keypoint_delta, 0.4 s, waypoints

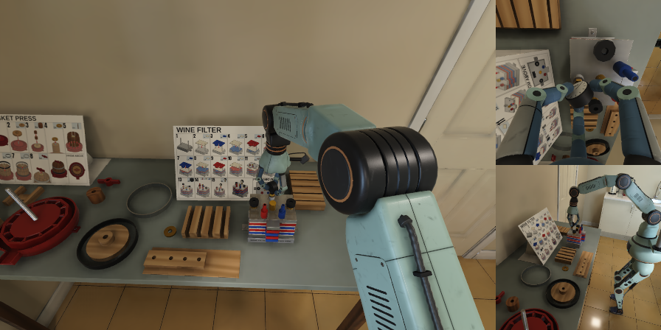R 82 541 542, 0 100 0, -51 0 -86, 25, tips 0 -17 146, 24 14 146, -14 9 146. Base. Head 1 40. Camera 1567, 0 64 77, 100 0 0

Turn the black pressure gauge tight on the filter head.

R500499500504500474496500526t500507497i493496497m508492495 B500500500 E500500
